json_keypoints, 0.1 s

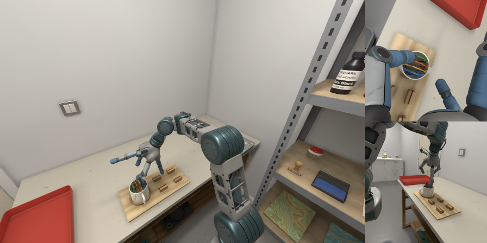R 510 9 215, 18 54 -82, 95 -31 0, 60, tips 0 -40 158, 122 0 140, 0 39 157, -123 0 139. Base. Camera 13 110 724, 71 -52 -48, -59 -81 0
{"arm": {"points": [488.6, -55.9, 314.1, 472.0, 21.1, 215.2, 548.0, -3.5, 215.5], "thumb": [0.0, -39.9, 157.7], "index": [122.4, 0.0, 139.6], "middle": [0.0, 39.0, 157.2], "ring": [-123.4, 0.0, 138.7]}, "base": [0.0, 0.0, 0.000]}

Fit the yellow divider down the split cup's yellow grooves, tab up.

{"arm": {"points": [480.2, -54.9, 329.9, 471.1, 23.9, 231.3, 544.8, -8.9, 231.2], "thumb": [0.0, -40.8, 157.7], "index": [123.5, 0.0, 139.0], "middle": [0.0, 39.3, 157.0], "ring": [-124.0, 0.0, 138.8]}, "base": [0.1, 0.0, 0.000]}
